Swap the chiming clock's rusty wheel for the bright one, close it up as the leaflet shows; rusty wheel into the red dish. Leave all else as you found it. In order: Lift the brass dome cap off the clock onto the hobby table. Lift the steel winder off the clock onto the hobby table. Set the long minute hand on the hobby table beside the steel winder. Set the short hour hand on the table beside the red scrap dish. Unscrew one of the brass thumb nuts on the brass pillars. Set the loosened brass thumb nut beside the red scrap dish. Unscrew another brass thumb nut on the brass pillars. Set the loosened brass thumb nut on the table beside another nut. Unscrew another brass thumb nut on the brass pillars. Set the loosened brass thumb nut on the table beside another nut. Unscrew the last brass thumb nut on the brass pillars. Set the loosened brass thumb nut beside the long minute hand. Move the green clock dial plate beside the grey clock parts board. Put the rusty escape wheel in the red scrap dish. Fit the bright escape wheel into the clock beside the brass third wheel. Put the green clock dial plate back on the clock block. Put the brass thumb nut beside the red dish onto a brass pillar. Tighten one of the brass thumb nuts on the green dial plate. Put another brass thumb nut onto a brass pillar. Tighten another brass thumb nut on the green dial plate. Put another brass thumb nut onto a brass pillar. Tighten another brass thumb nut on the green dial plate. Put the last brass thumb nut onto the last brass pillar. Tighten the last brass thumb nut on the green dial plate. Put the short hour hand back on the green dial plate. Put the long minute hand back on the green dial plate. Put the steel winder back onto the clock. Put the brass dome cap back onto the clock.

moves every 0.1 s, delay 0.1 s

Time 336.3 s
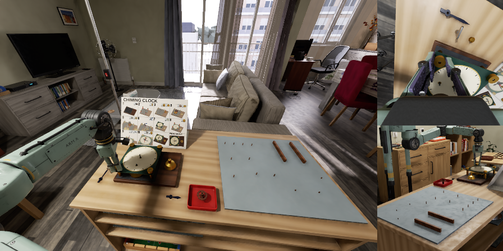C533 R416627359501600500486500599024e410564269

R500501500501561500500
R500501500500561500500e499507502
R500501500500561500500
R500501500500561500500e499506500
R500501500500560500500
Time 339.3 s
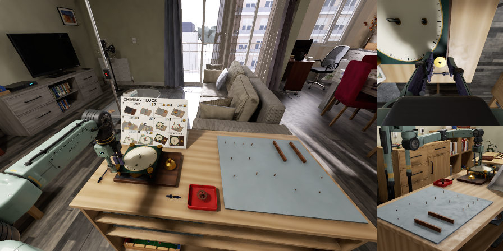C533 R417627359499600500499500400033e408573270

R500500500500439500500
R500500500500439500500e501494500
R500500500500439500500
R500499500500438500500e501493499
R500500501500440500500
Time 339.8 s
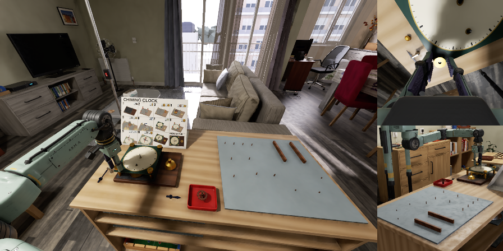C534 R417628359499600499589500454033e408571269

R500500501500439500500e501493499
R500500500500440500500
R500499500500439500500e501492498
R500500500500438500500
R500500500500438500500e501492498
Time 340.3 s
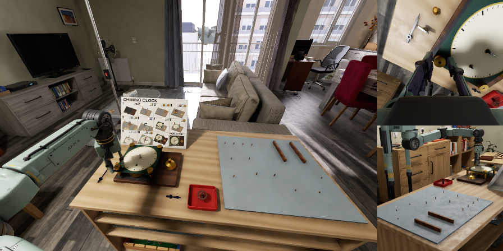C533 R417627359500600499583500556033e409568270

R500500500501439500500
R499500500500439500500e501492498
R499501500500439500500
R500500501500439500500e502490499
R500500500500440500500
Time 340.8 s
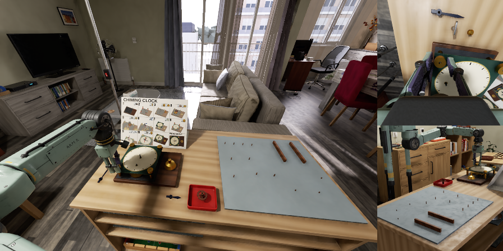C533 R416628359500600500487500599033e409565269

R499499500500439500500e503488499
R500500500500444500500
R500500500500463500500
R500500500
R500500500500498500500
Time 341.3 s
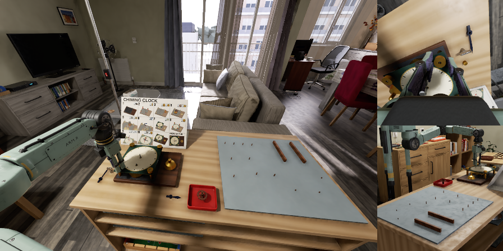C533 R416628359500600500413500549033e411560269

hold
R500500500
R500500500500500500485
R500499500
R500499500500505500500
R500499500500525500500e500500501
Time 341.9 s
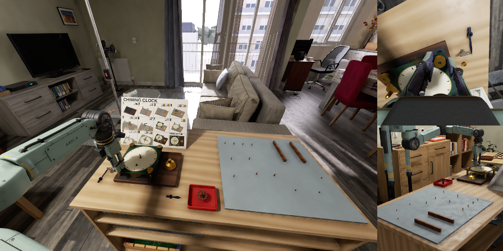C533 R417628359500600500410500544029e411560269

R500499500500547500500
R500499500500558500500e498507499
R500499500500561500500
R500500500500560500490e498509499
R500500500500561500500
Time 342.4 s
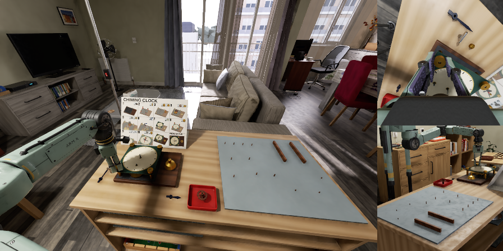C534 R417628359500600500457500590024e410563269

R500500499500561500500e498508499
R500500499500561500500
R500500499500561500500e499506500
R500500499500560500500
R500500499500561500500e499506499
